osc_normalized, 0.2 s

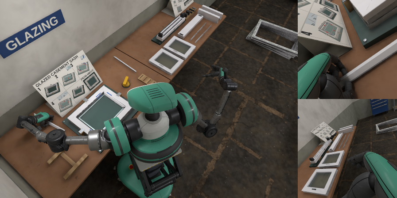R 253 -526 303, 78 35 -52, 41 -91 0, 96, tips 15 -12 123, 21 106 124, 4 106 125, -13 107 122, -28 104 102. L 479 584 2, 0 -1 -100, -59 81 -1, 3, tips 18 -33 106, 18 -60 107, 6 -43 65, -10 -40 58, -21 -39 53. Base. Camera -328 257 1263, 47 -27 -84, -43 -90 5

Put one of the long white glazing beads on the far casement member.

[0.000, 0.000, 0.000, 0.000, 0.000, 0.000, -1.00, 0.000, 0.000, 0.000, 0.000, 0.000, 0.000, 0.000, 0.000, 0.000, 0.000, 0.000, 0.000, 0.000, 0.000, 0.000, 0.002, 0.002, 0.232, 0.000, 0.000, 0.000, 1.00, -0.001, -0.007, 0.000, 0.000, 0.000, 0.000, 0.000, -0.003, -0.006, 0.001, -0.005, -0.009, -0.002, -0.007, -0.006, 0.000, 0.000, 0.000]
